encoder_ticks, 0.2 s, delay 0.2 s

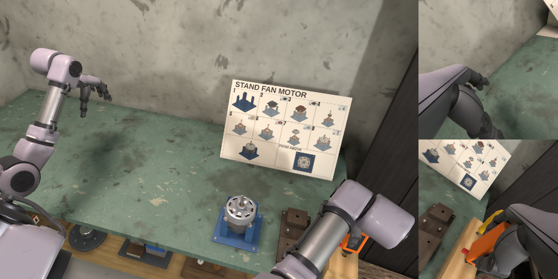R joints 24 55 68 60 -63 -21, 525 -678 168, 3 -5 -100, 100 1 3, 38, tips 15 19 124, 23 71 126, 5 73 126, -13 72 120, -32 67 110. L joints 34 -17 99 -17 -96 -3, 597 177 236, 0 0 -100, -100 0 0, 96, tips 15 12 123, 26 -105 124, 5 -106 125, -16 -106 122, -40 -102 103. Torso joints 738. Base. Camera -10 -533 810, 69 32 -64, 44 -90 2
2319,2679,2822,2735,1334,1805,38,15,19,124,23,71,126,5,73,126,-13,72,120,-32,67,110,2433,1857,3179,1857,958,2017,96,15,12,123,26,-105,124,5,-106,125,-16,-106,122,-40,-102,103,738,0,0,2048

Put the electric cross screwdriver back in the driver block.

2317,2681,2825,2736,1334,1807,44,15,16,124,23,76,126,5,77,126,-13,76,121,-33,71,110,2433,1857,3179,1857,958,2017,96,15,12,123,26,-105,124,5,-106,125,-16,-106,122,-40,-102,103,738,0,0,2048
